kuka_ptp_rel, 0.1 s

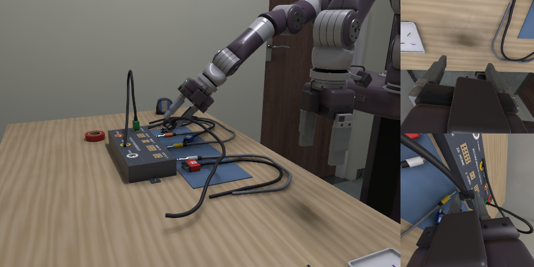R joints -22 40 55 27 -47 22 -26, 684 4 95, 70 0 -71, 71 -4 70, 32. L joints 28 31 17 85 0 47 -28, 458 398 131, 1 0 -100, 0 -100 0, 94. Torso joints 679. Camera 839 950 366, -23 -92 -31, -97 24 1

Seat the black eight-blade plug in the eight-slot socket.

R: PTP_REL {A1 1.22, A2 0.55, A3 -0.47, A4 -0.94, A5 4.91, A6 -0.62, A7 5.56}
R: GRIP(0.0)
